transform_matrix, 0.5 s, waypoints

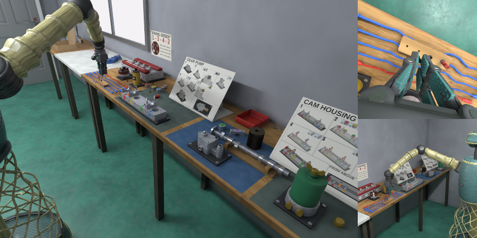R 916 -383 101, 1 0 -100, 73 68 1, 8. Base. Camera -763 -828 641, 87 -7 -49, -7 -100 2
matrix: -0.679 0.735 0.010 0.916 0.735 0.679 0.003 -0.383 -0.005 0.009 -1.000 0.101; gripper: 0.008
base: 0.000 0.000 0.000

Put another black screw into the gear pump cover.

matrix: -0.901 0.434 0.007 0.916 0.434 0.901 0.003 -0.383 -0.005 0.006 -1.000 0.190; gripper: 0.000
